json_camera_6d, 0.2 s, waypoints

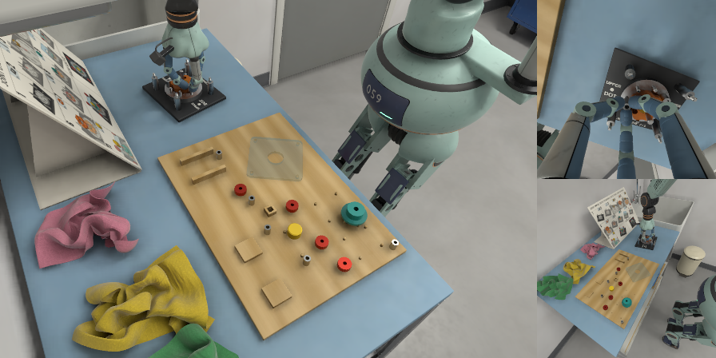R -178 -218 884, -6 63 77, -54 -67 51, 8, tips 0 -12 146, 11 6 146, -11 6 146. Base. Camera 606, 6 -64 -77
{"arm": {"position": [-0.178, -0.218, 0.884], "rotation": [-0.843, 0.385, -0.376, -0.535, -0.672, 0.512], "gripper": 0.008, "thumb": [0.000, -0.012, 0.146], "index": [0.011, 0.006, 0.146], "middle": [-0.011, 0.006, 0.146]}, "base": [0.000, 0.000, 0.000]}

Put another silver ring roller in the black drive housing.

{"arm": {"position": [-0.178, -0.218, 0.883], "rotation": [-0.843, 0.385, -0.376, -0.535, -0.672, 0.512], "gripper": 0.000, "thumb": [0.000, -0.010, 0.145], "index": [0.009, 0.006, 0.145], "middle": [-0.009, 0.006, 0.145]}, "base": [0.000, 0.000, 0.000]}
